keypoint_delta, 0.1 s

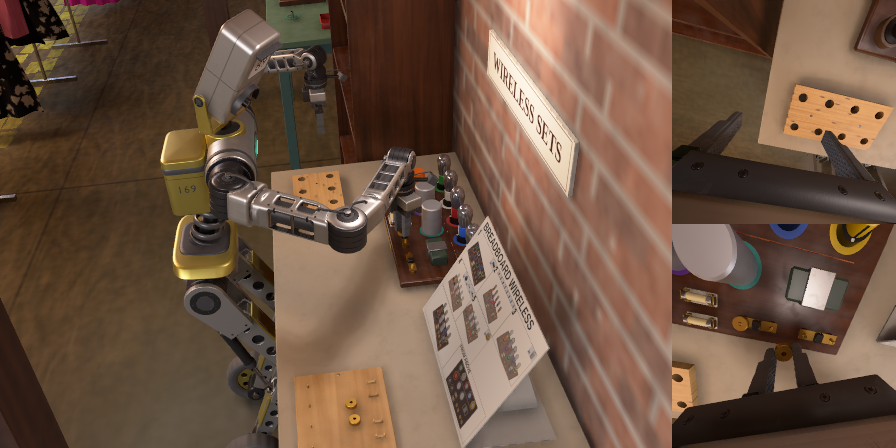R 92 1109 1525, 0 100 0, 50 0 -86, 23. L -127 1024 2002, 0 100 0, 9 0 -100, 110. Base. Camera 1216, -4 58 82, 100 7 0

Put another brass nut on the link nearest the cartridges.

R508517524504500490500500508 L500500500500500500500500500 B500500500
